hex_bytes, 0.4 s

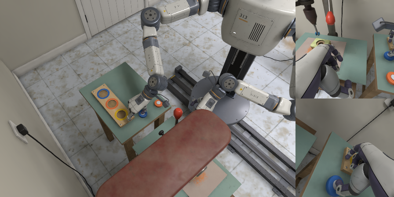R -82 985 530, -15 99 0, -83 -12 -55, 39, tips 16 12 117, 15 87 121, 6 44 74, -10 41 66, -21 39 60. L 173 919 518, -54 82 20, 35 1 94, 33, tips 15 -14 109, 16 -80 109, 6 -44 74, -10 -40 66, -22 -40 59. Base. Camera 1734, -2 84 54, 100 3 0

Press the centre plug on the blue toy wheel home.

7E385362E8029108259F680484E7898057C5797800800800800800800800800800800800800800800800A71800800800800800800800800800800800800800800800800800800
